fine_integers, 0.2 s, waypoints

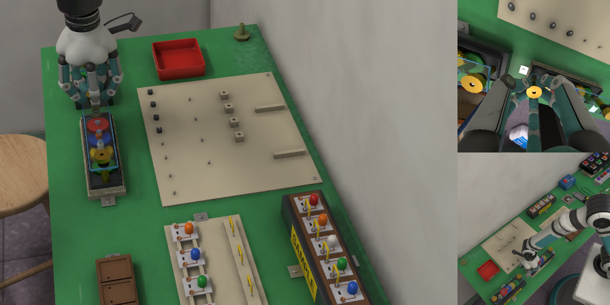R 442 135 82, 0 0 -100, -80 -60 0, 23, tips 0 -19 146, 19 -6 148, 12 16 147, -12 16 147, -18 -6 146. Base. Camera 64 -922 904, 41 63 -66, 85 -53 1
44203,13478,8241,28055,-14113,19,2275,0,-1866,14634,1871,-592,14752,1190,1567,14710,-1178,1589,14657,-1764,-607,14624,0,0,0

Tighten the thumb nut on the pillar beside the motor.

44211,13458,8230,28093,-14026,6,902,0,-1814,14583,1773,-542,14703,1140,1425,14663,-1082,1496,14609,-1668,-557,14576,-5,1,0
